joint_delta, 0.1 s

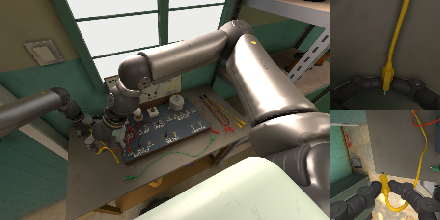R joints 101 25 -92 126 -55 -1 -73, 389 93 237, 5 54 -84, -5 -84 -54, 5, tips 0 -12 144, 23 78 145, 0 10 146, -23 78 145. L joints 86 20 -114 58 -61 6 73, 675 198 2, 11 -2 -99, -51 86 -7, 9, tips 0 16 129, 23 -97 134, 0 -11 130, -23 -97 134. Torso joints 759. Base. Head -24 49. Camera 127 -31 662, 60 -27 -76, -41 -91 0

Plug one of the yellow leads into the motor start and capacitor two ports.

R500500500500500500500495t500527484i500500500m500459471 L506503503506494500502491t500496498i500506505m500504498r500506505 B500500500
